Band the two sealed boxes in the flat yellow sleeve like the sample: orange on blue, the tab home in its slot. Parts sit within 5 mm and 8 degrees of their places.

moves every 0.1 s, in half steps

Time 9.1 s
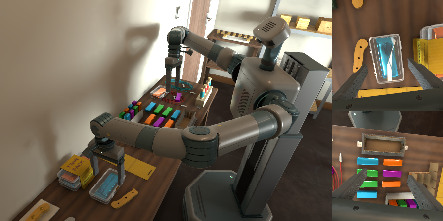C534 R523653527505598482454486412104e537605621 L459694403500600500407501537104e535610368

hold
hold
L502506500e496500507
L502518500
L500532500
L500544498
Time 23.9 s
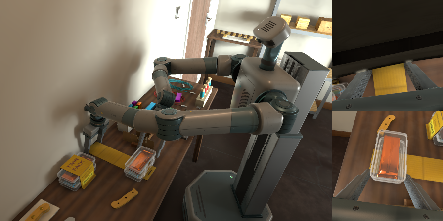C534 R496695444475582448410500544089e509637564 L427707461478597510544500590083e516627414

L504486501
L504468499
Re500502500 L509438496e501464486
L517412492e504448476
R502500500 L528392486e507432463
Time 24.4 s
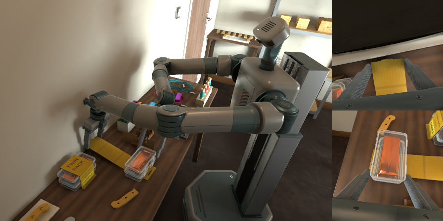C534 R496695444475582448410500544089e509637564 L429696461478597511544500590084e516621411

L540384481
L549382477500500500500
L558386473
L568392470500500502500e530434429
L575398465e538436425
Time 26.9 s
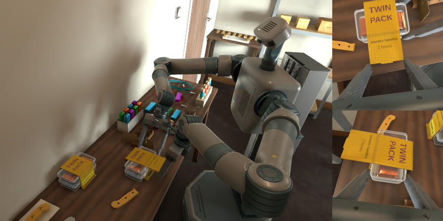C534 R496695444475582448410500544091e509637564 L516691418475596512544500590084e571611335

R502498500 L492580506
R502492500 L490552508
R501476502505500497500 L494526507
R502460500512500493500
R501442496523500489500
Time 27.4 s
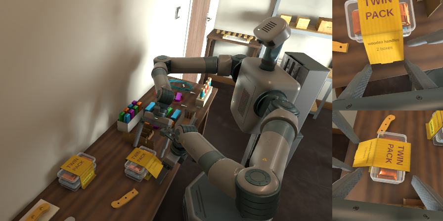C534 R496691444477585452410501544128e509634562 L514701419475596512544500590083e568616336

R499434489533500486500
R495442480537500483500
R488458472538500481500
R484476465538500481500 L501498502
R483488461538500481500
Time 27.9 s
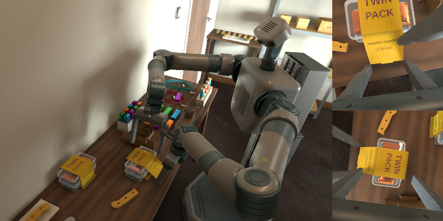C534 R493682438490597478410501544128e507617541 L514701419475596512544500590083e568616337

R484502459537500483500
R485514461535500484500
R488526472525500490500
R493534486516500494500
R497526497
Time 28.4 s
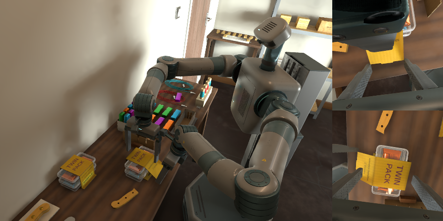C534 R490687431501600499410501544128e512616515 L514701419475596512544500590083e567616337

hold
hold
hold
R502516500
R500534500
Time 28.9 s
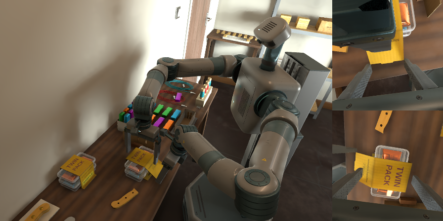C534 R490689431500600500410500544128e513617513 L514700419475596512544500590083e567616337

R502540500
R502534500 L501498502500500500521
R504530501 L501488502
R504538501501500502484 L501476502
R506538501 L502456500
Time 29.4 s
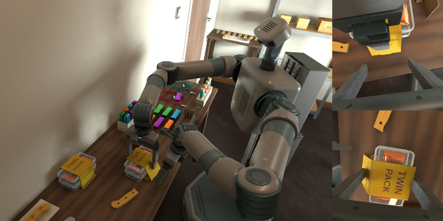C534 R490697430500600500410500544112e513622513 L514698419475596512544500590104e567616337

R506532500 L502442500
R506522500 L504432501
L503432503
R503498503 L501444502e507468498
R503486503 L501458502
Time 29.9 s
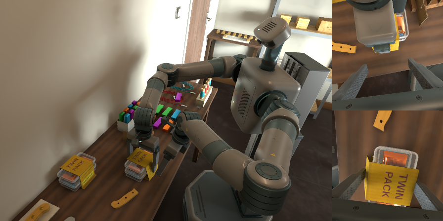C534 R491701430500600500410500544112e513624512 L515685419475596512544500590104e569609336

R503484503 L502474500
R501484502500500500500
hold
hold
hold
R501496502500500500490
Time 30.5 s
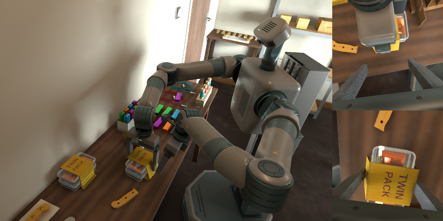C534 R491699430500600500410500544112e513623512 L515683419475596512544500590104e570607336

R501498502
hold
R502500500500500502497
L501498502
hold
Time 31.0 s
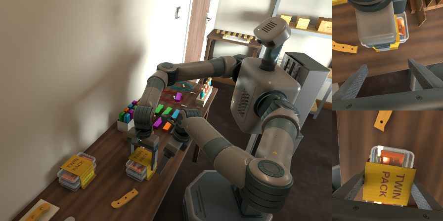C534 R491699430500600500410500544100e513623512 L515683419475596512544500590104e570607336

hold
R503506503
R504514501
R504520501
R503520503
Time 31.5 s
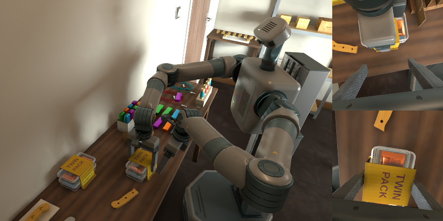C534 R491701430500600500410500544100e513625512 L515683419475596512544500590104e570607336

R501518504
R499514504
R497510505
R495506505 L501498502
R497506505
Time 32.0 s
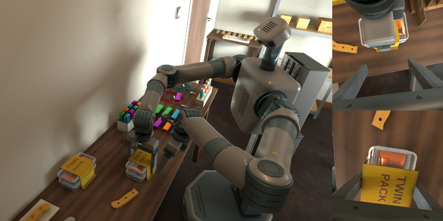C534 R490704430500600500410500544100e513627512 L515683419475596512544500590104e570607336

R495506505
R497506505
R499506504501500502495
R504504501501500504500
R506504500503500505500
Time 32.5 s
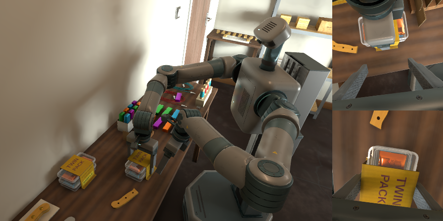C534 R490705431499600501410499544097e513627512 L515683419475596512544500590104e570607336

R509506498503500505500
R509508498503500505500
hold
R509508498
hold
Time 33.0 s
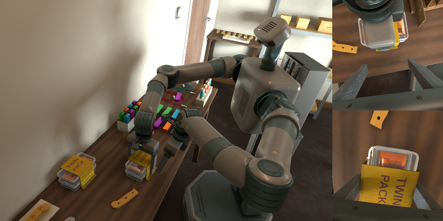C534 R490705431498600501410497544098e514627511 L515683419475596512544500590104e570607336

hold
hold
R504502501500500502517
R502494500500500500500
R501478502
R501452502
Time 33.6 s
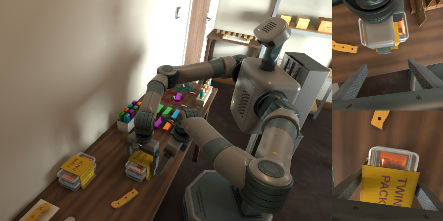C534 R490705430498600501410498544114e514626511 L514683419475596512544500590104e570607336

R501424502
R501400502
R501386502
R501386502
R501404502
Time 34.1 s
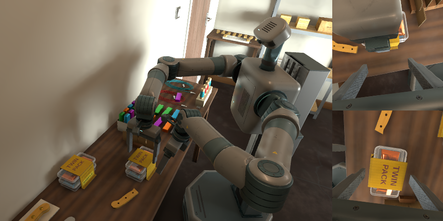C534 R490684430498600501410497544114e513614512 L515683419475596512544500590104e570607336

R501428502
R503460503
R501482502
hold
hold
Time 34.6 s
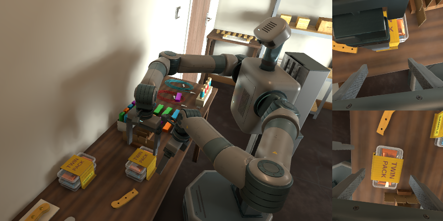C534 R490675430498600501410497544114e514609512 L515683419475596512544500590104e570607336

hold
hold
hold
hold
hold
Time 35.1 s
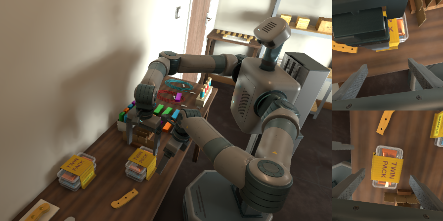C534 R490675430498600502410497544114e514609512 L515683419475596512544500590104e570607336

hold
hold
hold
hold
hold
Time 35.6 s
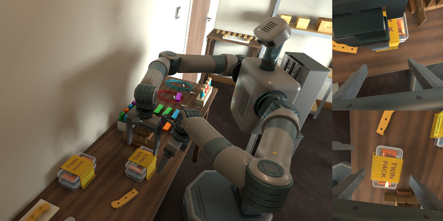C534 R490675430498600502410497544114e514609512 L515683419475596512544500590104e570607336

done
